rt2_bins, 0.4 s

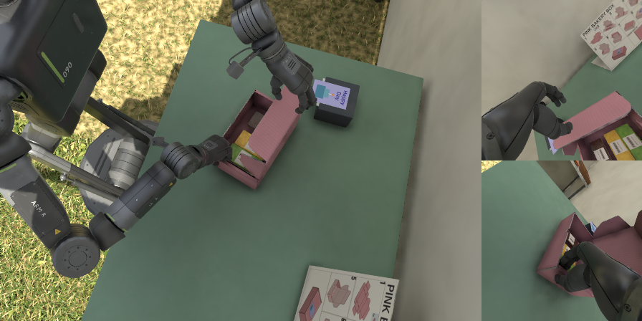R 404 -30 66, 23 -6 -97, 31 95 2, 5, tips 15 37 124, 23 56 125, 5 57 125, -10 43 56, -22 42 51. L 553 75 326, 10 -3 -99, -96 26 -10, 42, tips 15 -19 125, 24 -75 126, 6 -75 125, -10 -40 66, -22 -39 60. Base. Camera 544 -383 1153, -7 32 -94, 96 29 3

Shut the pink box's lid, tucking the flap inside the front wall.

0 128 129 128 128 128 128 255 127 121 131 129 130 129 128 131 130 128 128 128 128 128 128 135 121 114 131 134 128 145 128 128 128 128 128 128 128 128 128 128 128 128 128 128 128 128 128 128
